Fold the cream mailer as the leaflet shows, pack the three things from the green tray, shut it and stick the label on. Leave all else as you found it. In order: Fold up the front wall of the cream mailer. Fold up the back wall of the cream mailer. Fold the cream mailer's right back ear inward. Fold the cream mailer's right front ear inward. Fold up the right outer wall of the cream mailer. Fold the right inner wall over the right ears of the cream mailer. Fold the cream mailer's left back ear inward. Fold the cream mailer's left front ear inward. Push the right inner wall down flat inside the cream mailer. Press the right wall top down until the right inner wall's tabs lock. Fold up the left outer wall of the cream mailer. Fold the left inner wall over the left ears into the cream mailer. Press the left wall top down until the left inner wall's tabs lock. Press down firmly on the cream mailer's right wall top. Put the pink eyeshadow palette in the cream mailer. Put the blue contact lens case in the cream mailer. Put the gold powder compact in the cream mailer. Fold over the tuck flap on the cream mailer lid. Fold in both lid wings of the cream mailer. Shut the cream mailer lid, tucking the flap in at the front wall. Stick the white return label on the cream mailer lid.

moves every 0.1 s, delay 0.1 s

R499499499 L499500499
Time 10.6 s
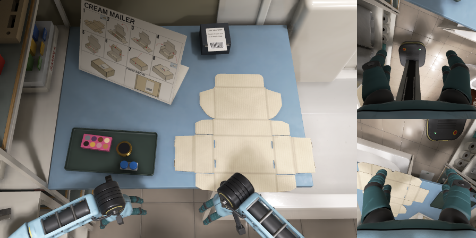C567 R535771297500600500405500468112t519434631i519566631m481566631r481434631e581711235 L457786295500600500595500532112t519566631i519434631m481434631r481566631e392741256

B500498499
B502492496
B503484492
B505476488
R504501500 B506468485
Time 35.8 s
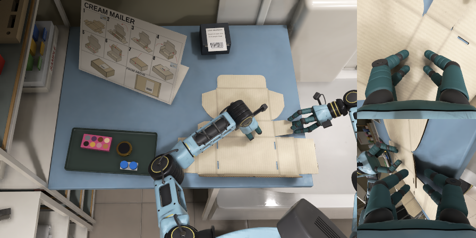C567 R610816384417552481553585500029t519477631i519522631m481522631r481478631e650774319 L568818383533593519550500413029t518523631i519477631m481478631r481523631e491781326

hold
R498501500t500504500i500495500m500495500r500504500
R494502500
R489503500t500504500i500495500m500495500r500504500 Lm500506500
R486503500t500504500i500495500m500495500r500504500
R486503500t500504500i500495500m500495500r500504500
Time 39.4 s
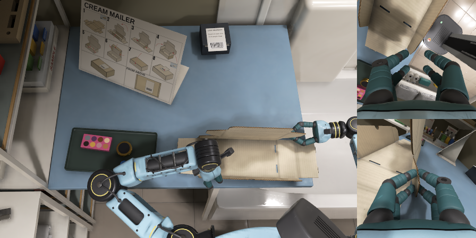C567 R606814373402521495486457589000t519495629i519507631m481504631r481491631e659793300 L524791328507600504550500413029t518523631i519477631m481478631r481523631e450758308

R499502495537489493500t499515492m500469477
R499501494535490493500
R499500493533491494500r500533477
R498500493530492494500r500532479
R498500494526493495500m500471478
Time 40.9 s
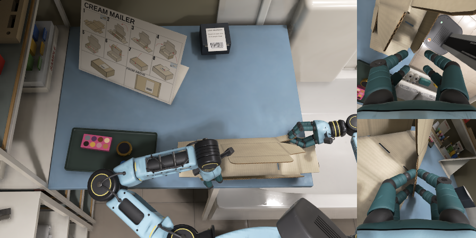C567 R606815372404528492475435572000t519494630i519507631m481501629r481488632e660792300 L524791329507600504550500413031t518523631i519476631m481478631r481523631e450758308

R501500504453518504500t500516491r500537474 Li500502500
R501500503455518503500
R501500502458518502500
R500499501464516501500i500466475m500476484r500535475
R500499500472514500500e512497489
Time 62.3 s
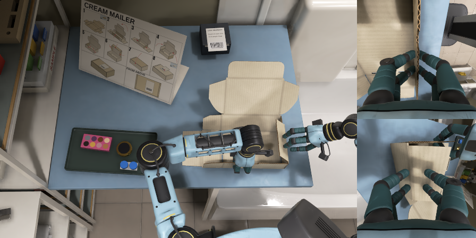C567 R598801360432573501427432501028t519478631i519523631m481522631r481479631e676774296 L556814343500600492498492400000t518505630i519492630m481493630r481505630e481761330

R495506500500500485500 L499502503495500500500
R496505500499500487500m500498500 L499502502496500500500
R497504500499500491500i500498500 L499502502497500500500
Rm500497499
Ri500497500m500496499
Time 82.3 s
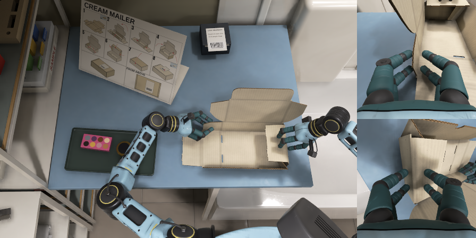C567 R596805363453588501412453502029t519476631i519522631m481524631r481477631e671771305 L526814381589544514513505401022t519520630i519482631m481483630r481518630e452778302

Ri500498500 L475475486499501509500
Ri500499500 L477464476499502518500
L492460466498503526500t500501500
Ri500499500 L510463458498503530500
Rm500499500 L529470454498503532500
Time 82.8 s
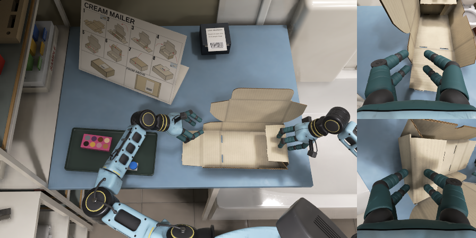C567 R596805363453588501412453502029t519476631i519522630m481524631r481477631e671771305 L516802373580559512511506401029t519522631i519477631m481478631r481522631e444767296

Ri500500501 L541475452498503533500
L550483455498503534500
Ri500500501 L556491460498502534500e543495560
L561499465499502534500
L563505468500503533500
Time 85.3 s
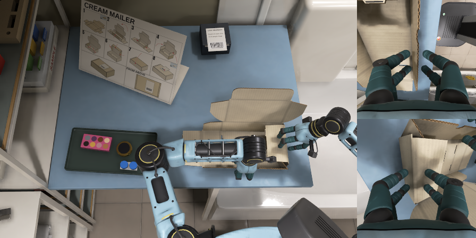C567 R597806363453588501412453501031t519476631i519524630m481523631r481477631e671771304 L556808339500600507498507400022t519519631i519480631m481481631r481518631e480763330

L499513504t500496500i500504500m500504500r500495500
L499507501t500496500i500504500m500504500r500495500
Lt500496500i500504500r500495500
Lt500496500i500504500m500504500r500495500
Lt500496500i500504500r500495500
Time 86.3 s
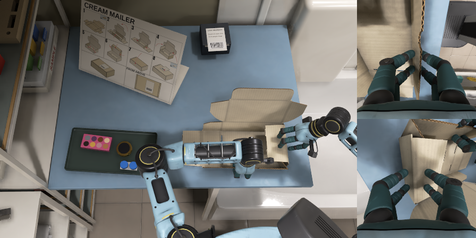C567 R597806363453588501412453501031t519476631i519523631m481523631r481477631e671771305 L556814341500600507498507400002t519507631i519490631m481490631r481507632e480766329

L500501508494500500500t500483490i500527485m500525485r500472482
L500500508489500500500t500479488i500530480m500530480r500467477
L500500507487500500500t500480488
L500500504490500500500i500528481
Rm500501500
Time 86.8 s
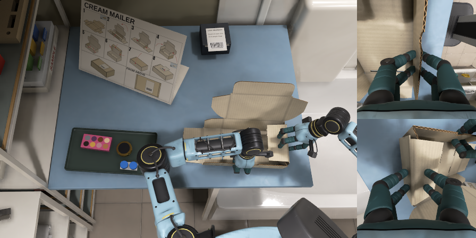C567 R597806363453588501412453502030t519476631i519523631m481523631r481477631e671771304 L556814344500600498498498400000t518506630i519493630m481492630r481505631e482766329

L500501500
hold
Ri500501500
R499500499500500501500
R500500499500502501500 L500502501503502499500
R501500498500503501500 L500502503505504499500
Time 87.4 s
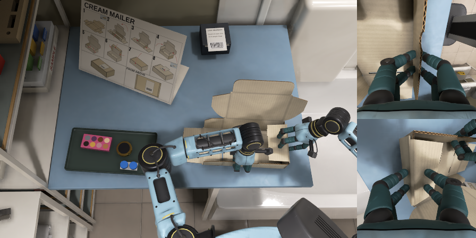C567 R597806363453588501412453501030t519476631i519523631m481523631r481476631e671771304 L556814345500600491498491400000t518506630i519493630m481492630r481505631e482767329

R501502498500503496500r500501499 L499502503503503500500
R501504499499502492500 L499502503499502500500
R500506500499501489500
R500506500499500489500
R500505500499500492500i500499500m500499500r500499501
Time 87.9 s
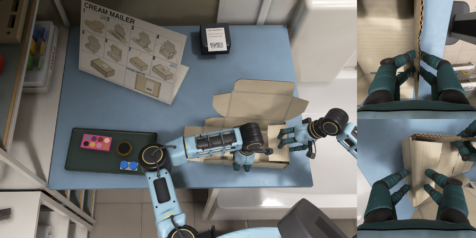C567 R597807362459591502409459505032t519476631i519524631m481524631r481477631e670770305 L556814346500600493495493400000t518506629i519493630m481493629r481505631e482766330

R500503500500500495500i500498500
Rm500498500
hold
Ri500497500
Rm500497500 Lt500486492i500522486m500522487r500475484
Lt500495498i500508497m500508497r500491496
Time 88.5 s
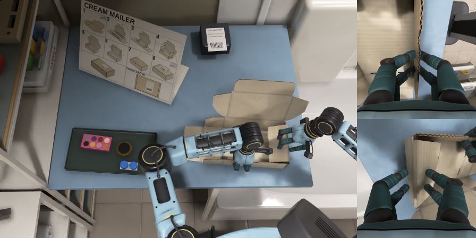C567 R598808362465594502406465505032t519476631i519525631m481525631r481476631e669770307 L556814346500600493495493400000t518506629i519493630m481492629r481505631e483766330

Ri500496500 L499501500t500501500i500499500m500499500r500501500e500496501
Rm500497500 L499499500t500503500i500497500m500497500r500503500
Ri500496499 L500497500501500500500t500505500i500495500m500495500r500505500
Rm500497500 L500489499505501499500t500516500i500484500m500483500r500518499
Ri500496499m500497500 L500480498509502499500t500518500i500486501m500486501r500519499
L500471497509501499500t500512501m500490501r500513500
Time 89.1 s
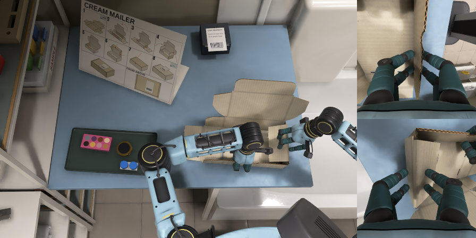C567 R597808363465594502406465505031t519476631i519524631m481524631r481476631e669770307 L556813346500600495495495400012t518514630i519486630m481486630r481513631e482765330

L500466497506501500500t500503501r500504500
L500464498
L497466500501500499500e498481502
L480474510498497490500e470487490
Ri500496500 L460482521496495480500
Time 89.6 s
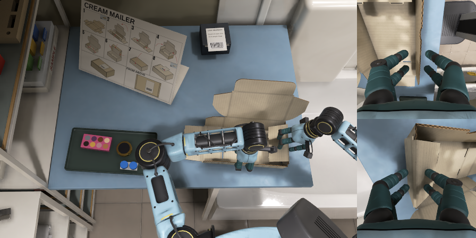C567 R597808363465594502406465505031t519476631i519524631m481524631r481476631e669770307 L555799345501600504493504400032t518525631i519476631m481476631r481525631e481758331

L444488530495493474500
L439491533496493471500
L442498535496493471500
L446505537495493471500
L449513540495492472500
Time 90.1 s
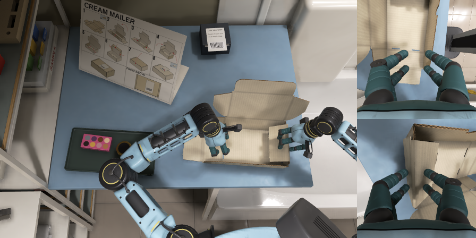C567 R597808363465594502406465505029t519476631i519522631m481522631r481476631e669770307 L535793357537593499502498400032t518524631i519476631m481476631r481525631e455760314

L452520542496492472500
Ri500499500 L462526543496492471500
Rm500500499 L475532543496492471500
L494539543496492471500
L508542540496493473500
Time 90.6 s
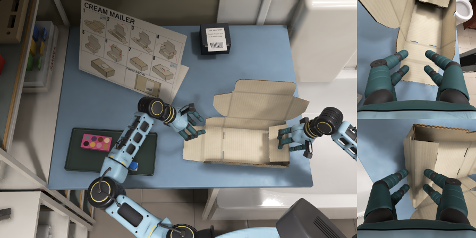C567 R597808363465594502406465505029t519476631i519522631m481522631r481476631e669770307 L516801376574567499511488401032t518524631i519476631m481476631r481525631e449768304

Ri500500499 L512532527498495482500
Ri500500499m500500501 L510517512499497491500
Ri500500501
Ri500500501m500500501
hold
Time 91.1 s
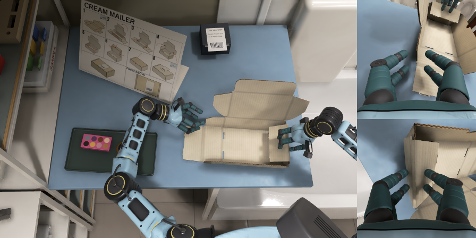C567 R597808363465594502406465505030t519476631i519523630m481523631r481476631e669770307 L518812387589546503513481403032t518524631i519476631m481476631r481524631e458778310

hold
hold
Rm500501500
L502499499
hold
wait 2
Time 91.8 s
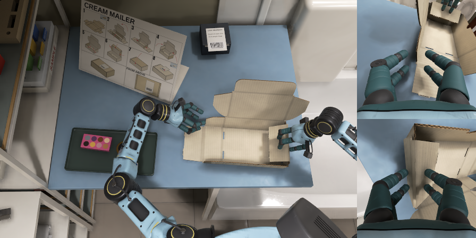C567 R597808363465594502406465505030t519476631i519523631m481524631r481476631e669770307 L519812387589546503513481403032t518524631i519476631m481476631r481524631e458778310

Rm500499501 L512504500499500500500t500495500i500505500m500505500r500495500e506499506
L523509501498500501500
Rm500499500 L529508501498500501500t500495500m500505500
L528504499t500495500i500505500m500505500r500496500
L521501498t500495500i500505500m500505500r500496500
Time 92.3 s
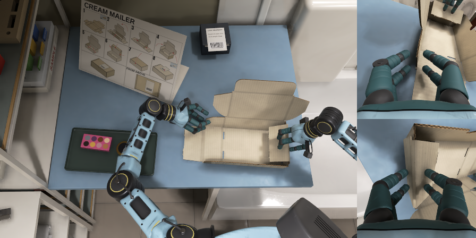C567 R597808363465594502406465505030t519476631i519523631m481524632r481476631e669769307 L525814388588547502513479403023t518520631i519480631m481480631r481520631e461778312

L514499498t500495500i500505500m500505500r500496500
Lt500495500i500505500m500505500r500496500
L503499499t500495500i500505500m500505500r500496500
Rm500498500 Lt500495500i500505500m500505500r500496500
Lt500495500i500505500m500505500r500496500
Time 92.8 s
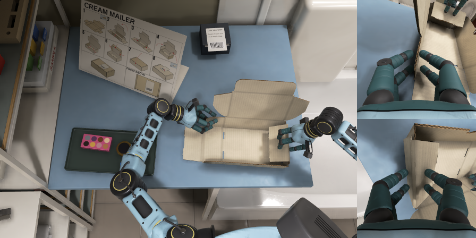C567 R597808363465594502406465505031t519476631i519523631m481524631r481476631e669769307 L531814387588547502514479403009t518512631i519487631m481487631r481515631e462779313

L500499497504501499500t500499500i500505500m500505500r500496500
L500499496509502498500i500505500m500499500r500496500
Ri500500501 L500500495512504498500i500505500m500499499r500496500
L500500494513504499500i500500499r500496501
L500500494514504499500t500496498i500506497m500506498r500495498
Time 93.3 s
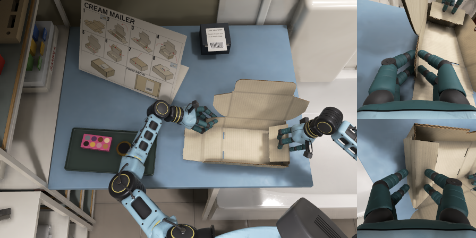C567 R597808363465594502406465505031t519476631i519523631m481524631r481476631e669769307 L531814386589545504511487401001t518510631i519492632m481489631r481510631e461780311

Rm500498499 L500500494513503499500t500487494i500520489m500520491r500482490
L500500495509502499500t500480489i500533480m500530483r500472481
Ri500499500 Lt500481489i500536476m500529480r500468478
Lt500484490i500536475m500527481
Ri500499499 Lm500527481
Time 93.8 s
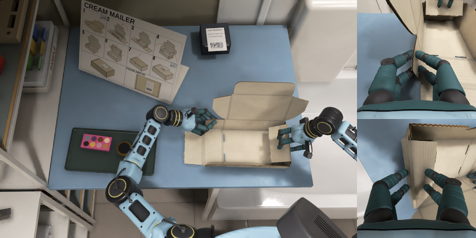C567 R597808363466594502406466505031t519476631i519524632m481524631r481476631e669770307 L531815385590544508507502400000t519504629i519491632m481495629r481509631e459781308

Li500535476r500469479
Lt500488494i500528484m500521487r500475486
R500502499 Lt500496498i500510496m500508496r500491496
R500503499m500498500 Lt500501500i500499500m500499500r500501500
Lt500503500i500497500m500497500r500503500
R501503499t499501500 L499498499t500505500i500496500m500495500r500504500
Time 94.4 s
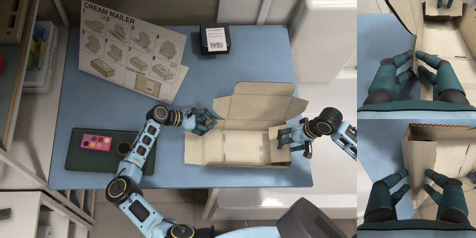C567 R597808363466594502406466505031t519476631i519523631m481523631r481476631e669770307 L531815385590543508507503400000t519505629i519489632m481494630r481511631e459781308

L491494499t500513501i500490499m500488501r500510500
L482490498501500500500t500512502r500510500
R500502499 L476488498502501501500i500494499r500506500
L475488500504502502500i500499499r500501500
L480491507510507507500
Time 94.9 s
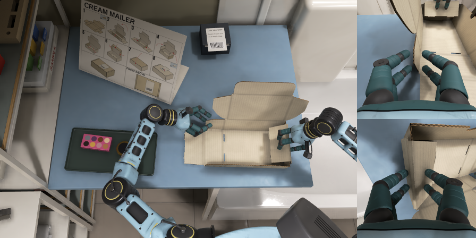C567 R597809363465594502406465505031t518477631i519524631m481524631r481476631e669770307 L525811384590544508506505400023t519518631i519480631m481482631r481520631e456780306

Rt501500499m500498501 L485493513517511512500t500501500m500499500
Ri500499500 L490496518523515516500
L492497520525516517500e511486520
L494498521526517518500
Rm500498500 L495498520527516519500
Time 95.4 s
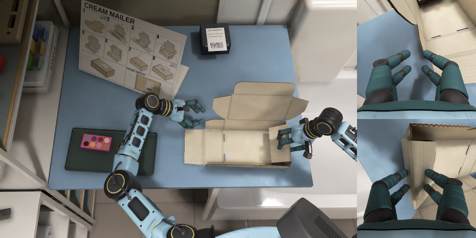C567 R597809363465594502406465505031t519476630i519524631m481523631r481476631e669770307 L518810391581559506484532407023t519519631i519480631m481481631r481519631e458775311

Rt500500501 L502500516528517519500
Ri500498500 L509503512528517519500
L515506508527517519500
L519508506527516518500
Ri500499500 L521508505527516518500
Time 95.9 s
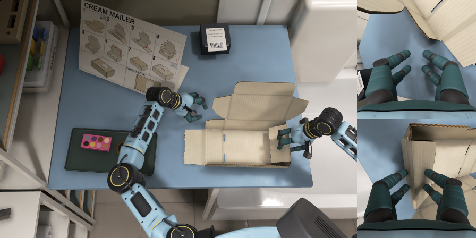C567 R597809363465594502406465505031t519476631i519523631m481523631r481476631e669770307 L520811398563576516449556434023t519519631i519480631m481481631r481519631e461772316

L521508505526516517500
L515505503518511512500
Rt499501499
hold
Rm500499500
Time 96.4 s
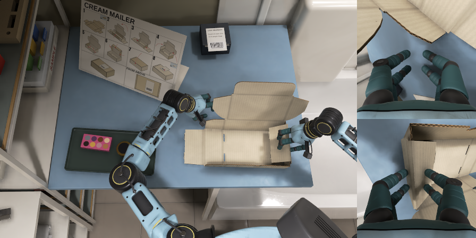C567 R597809363465594502406465505031t518476631i519523631m481523631r481476631e669770307 L526814400552581528429559461023t519519631i519480631m481481631r481519631e462772316

L500500499500500500500
Rt501500500
R501503499499499497500
R501505499499498494500
R501507498499498491500m500499499
R501508498499498489500
R501509498499499489500m500498500
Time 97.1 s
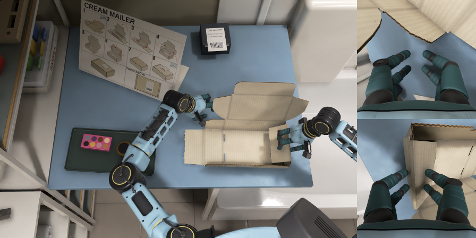C567 R598809363470595501405470503031t519477631i519524631m481524631r481476631e668769309 L526814400552581528429559461023t519519631i519480631m481481631r481519631e462772316

R500510499499500490500
R501510499499500493500
Ri500497501
Rm500498501
hold
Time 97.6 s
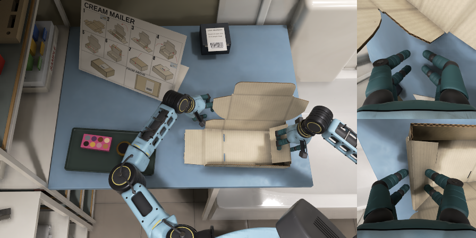C567 R597809363480598501402480503031t519477631i519524630m481524630r481476631e665769312 L526814399552581528429559461023t519519631i519480631m481481631r481519631e462772316

Rm500497502
L501499497t500496500i500504500m500504500r500495500
R502508498i500497502 L501499483
R502507498 L501499468500501500500t500496500i500504500m500504500r500495500e478496482
R502507498 L504499457500502500500t500496500i500504500m500504500r500495500
L507498453500505500500t500496500i500504500m500504500r500495500
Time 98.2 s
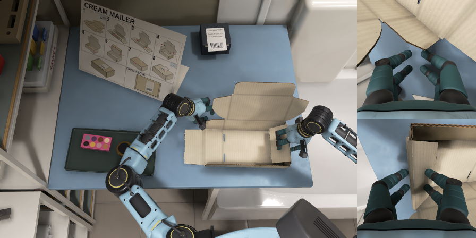C567 R597809363480598501402480503031t519477631i519524631m481524631r481476631e665768312 L526814395552581528429559462016t519516631i519484631m481484631r481515631e459772313

L513498455499508500500t500496500i500504500m500504500r500495500
L521498458499512500500t500496500i500504500m500504500r500495500
Ri500498500 L530499465499516500500t500496500i500505500m500504500r500495500
L537501474499519500500t500496500i500504500m500504500r500495500
L542505486499519500500t500496500i500504500m500504500r500496500
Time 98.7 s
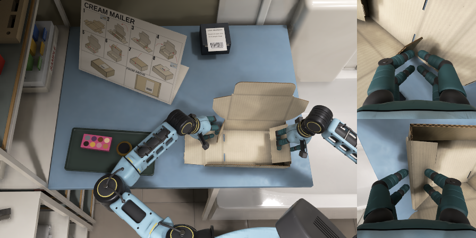C567 R597809363481598501402481503030t519477631i519523632m481523632r481476631e664768312 L532813376555581522425559471004t519510631i519490631m481490631r481508631e452771307

Rm500498500 L544509497500516500500t500496500i500504500m500504500
Ri500498500 L544514505500511500500t500500501i500500501m500501500
L542516508t500492496i500513494m500512494r500485493
L529513506t500483490i500526484m500524485r500473483
Ri500498500 L512505502501501500500t500481489i500528482m500527483r500471481
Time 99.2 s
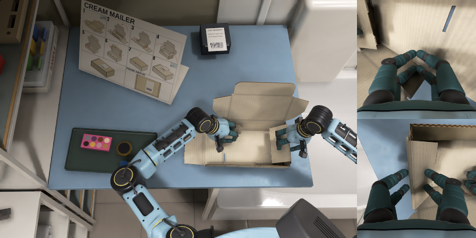C567 R597809363481598501402481503030t519477631i519523631m481523631r481476631e664768312 L551818374558581509420559487000t519506631i519493631m481493631r481506632e464776316

L485496494501501500500t500489494i500518490m500518490r500481488e486494493
L462488487500502500500t500496498i500508496m500507496r500491495
Ri500497500 L448484481500503500500t500500499i500502499m500502499r500496498
L444484477500504500500m500502499r500496498
Rm500498500 L445489473500504500500r500496498
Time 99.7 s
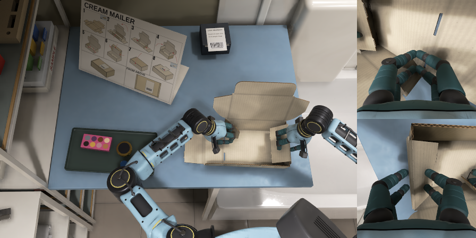C567 R597809363481598501402481503031t519477631i519524631m481523631r481476631e665768312 L544816371558581508420559490000t519506630i519494631m481493630r481505631e458774312

L446494469499504500500t500499500r500496498
L452497464499504500500
L459499458499505500500r500496498
L472499449499505501500t500498499m500503498
L483500442499504501500
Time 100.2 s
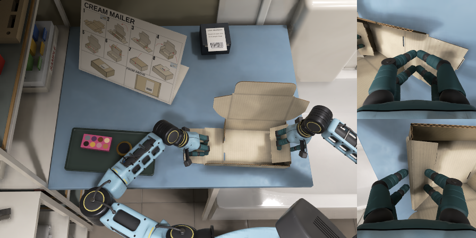C567 R597809363481598501402481503030t519477631i519523631m481523631r481476631e664768312 L521813357559580505420559495000t519507631i519494631m481493630r481505631e442766294

Rm500499501 L491499438499504501500
L496499440499504500500m500503499
L508499454
L520499472r500497498
L528500494499502500500
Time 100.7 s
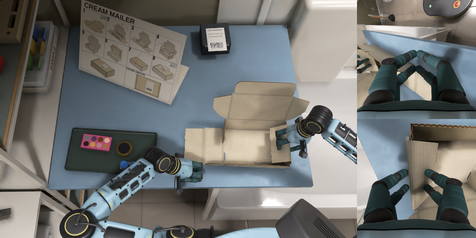C567 R597809363481598501402481503030t519477631i519523631m481523631r481476631e664768312 L517813332559581502419559499000t519507630i519494631m481492630r481505631e435752276

L528500511
L521500526
L515499536e513524532
L513499540
L516499540
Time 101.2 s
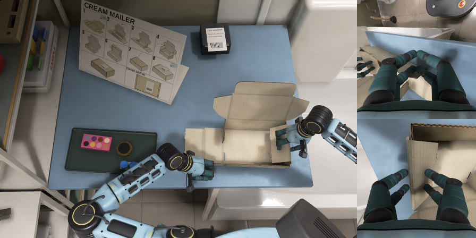C567 R597809363481598501402481503030t519477631i519523631m481523631r481476631e664768312 L527813337559581500419559500000t519507630i519494631m481492630r481506630e439761286

L524500535
L531500529
Ri500498501 L538500520
L542500509t500498499
L543499497
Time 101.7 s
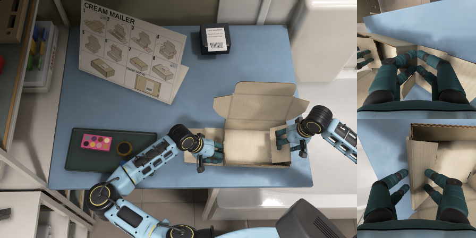C567 R597809363481598501402481503030t519477631i519523631m481523631r481476631e664768312 L537814352559581499419559500000t519507630i519494631m481493630r481506631e448771301

L540499489
Rr500501499 L528499488
Rt499502500 L511500494501499501500
Rm500499500r500502499 L490499502501500507500t500494498i500507497m500507497r500491496
Ri500499500 L474499508500501513500t500488494i500516491m500517491r500482490
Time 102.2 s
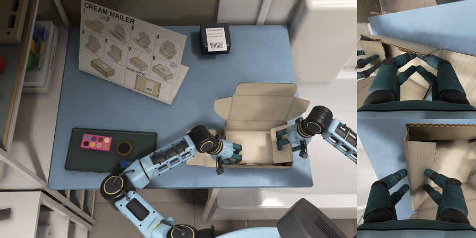C567 R598809363481598501402481503031t519476631i519523631m481523631r481476631e664768312 L551813350558581500419558500000t519507630i519494630m481493630r481506631e455775308

Rt500502500 L464498510500501518500t500489495i500515492m500516492r500483491
L463495509500501520500t500488495i500517491m500518491r500481490
Rr500502500 L469487510501501521500t500487494i500520489m500521489r500478488
Rt500502500 L479479512501501521500t500484492i500523486m500524486r500475485e512481520
L492472515500501521500t500483490i500526483m500527483r500472482
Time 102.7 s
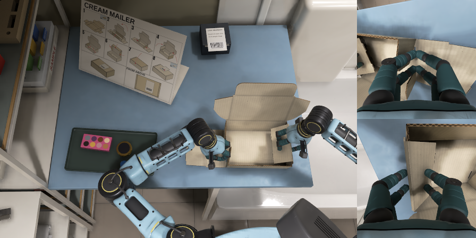C567 R598810362481598501402481503031t518476631i519523631m481523631r481476631e664768312 L537812354537593500407537501000t519505630i519494630m481494630r481504630e455770311

Rt500503500 L503469517500501521500t500481488i500529480m500529480r500470478
Ri500499500 L516469519500501521500t500483490i500527482m500527482r500472481
Rr500502500 L524471519501501520500t500489494i500518489m500518489r500480488
Ri500499500 L521480514501501514500t500496498i500509495m500509495r500490494
Ri500499500r500502500 Lt500501500i500501499m500501499r500498498
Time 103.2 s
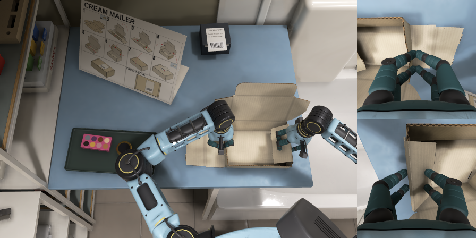C567 R598810362481598501402481503031t518476631i519523631m481524631r481476631e664768312 L538799362507600499400507502000t519504629i519494630m481494630r481504630e470761325

L503497501t500501500i500501499m500501499
Rt501502499 Lt500501500i500501499r500498499
hold
Rm500497500
Lt500491496i500513493m500513493r500486492
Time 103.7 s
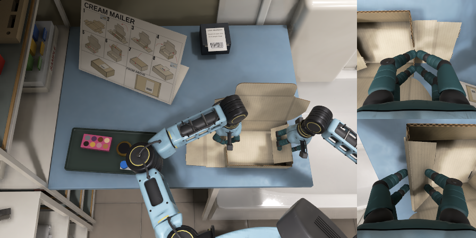C567 R598810363481598501402481503031t519477631i519524631m481524631r481477631e664768312 L541797364501600500400501503000t519507630i519493630m481492630r481506630e475759328

Lt500500501i500499501m500499501r500502501
L499500500m500498501
Rt500502500
Li500500501m500499501
Rt499502500 Lt500499500i500502501m500500501
Lt500501500i500499500m500498500r500501500
Ri500498500r500501499 Lt500492496i500513493m500512494r500487493
Rm500496500 L502501498500499501500t500494496i500510494m500510494r500489494
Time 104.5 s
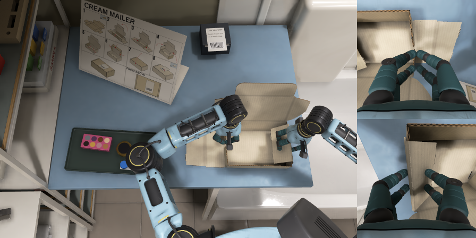C567 R598810362481598501402481503031t518477631i519524631m481524631r481477631e664768312 L541797364501600500400501503000t519507631i519492632m481491631r481508631e475759328

L505502497t500503499i500499498m500499498r500501498
L507504496500499500500t500514501i500486501m500487501r500515501
Rm500496501 L505505497500499500500t500517502i500483502m500484502r500519502
Ri500498501r500501500 L503508498t500513501r500515502
L501510500t500505500m500493501
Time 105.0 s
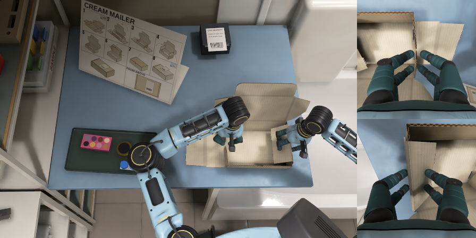C567 R598810362481598501402481503031t518477631i519524631m481524631r481477631e664768312 L543798363500600500400500502017t519517631i519485631m481484630r481515630e476759329

Rt501502499 L500515500i500497500
L500519500r500501500
Rm500497500 L500523499
Rt500503499m500497499r500502500 L500526499m500501500r500499500
Ri500499500 L500526499i500501500
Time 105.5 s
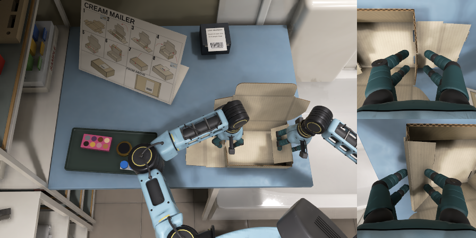C567 R598810363481598501402481503031t519476631i519523632m481523632r481476631e664768312 L543805363500600500400500501029t519523631i519477631m481477631r481523631e476762328

L500523500
L500516500
L500509499
Rt500503500i500499500 L500503499
hold
